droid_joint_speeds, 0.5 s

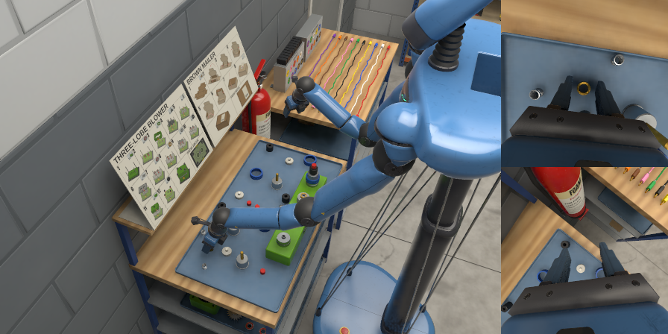R joints 10 15 104 -13 -97 -152, 570 -350 227, 31 -28 -91, -67 -75 0, 55. L joints 11 29 46 5 -56 165, 654 311 28, 34 -1 -94, -4 -100 0, 44. Torso joints 809. Base. Camera 41 1214 1557, 30 -63 -71, -91 -41 -2

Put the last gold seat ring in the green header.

[0.00, 0.00, 0.00, 0.00, 0.00, 0.00, 0.41, 0.00, 0.03, -0.09, 0.00, 0.06, -0.01, 0.54, 0.000, 0.000, 0.000, 0.000]
